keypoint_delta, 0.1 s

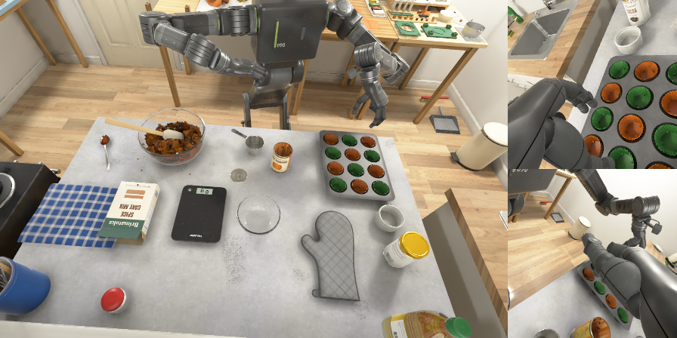R 0 562 754, 24 97 9, 90 -26 34, 0, tips 64 96 80, 23 81 105, 5 84 111, -13 78 106, -32 68 91. L 448 658 714, -7 100 -3, -66 -2 75, 69, tips 15 -5 124, 24 -89 126, 7 -89 126, -9 -40 66, -21 -39 59. Base. Camera 865, 3 82 57, 100 -4 0

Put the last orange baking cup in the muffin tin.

R501500500499500500499500500t500500500i500500500m500500500r500500500l500500500 L472494551518501505513499512t500499500i500501500m500501500l500500500 B500500500
